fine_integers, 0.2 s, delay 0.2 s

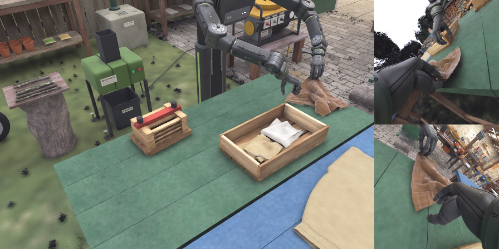R 637 -140 69, 1 1 -100, 48 88 2, 35, tips 12 16 104, 18 63 105, 3 63 105, -11 64 102, -23 65 92. L 603 99 49, 22 -31 -93, -54 75 -38, 0, tips 15 -37 102, 20 -47 105, 4 -45 104, -11 -40 102, -23 -42 92. Base. Camera 1391 -1245 858, -66 44 -60, 59 80 -6
63682,-13958,6920,7759,30371,227,3480,1203,1560,10439,1789,6277,10538,313,6323,10510,-1065,6372,10217,-2318,6481,9196,60286,9874,4897,-9080,28333,-5544,0,1457,-3669,10224,2030,-4700,10515,384,-4515,10445,-1102,-4050,10247,-2303,-4216,9172,0,0,0

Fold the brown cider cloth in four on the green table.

62965,-10844,4518,6048,30795,204,3464,1213,1537,10440,1784,6231,10534,317,6377,10506,-1060,6331,10215,-2313,6499,9195,60281,9879,4873,-9077,28335,-5548,51,1570,-5557,9225,1690,-3374,9944,405,-3896,10128,-1100,-4102,10244,-2268,-4265,9173,-5,4,0
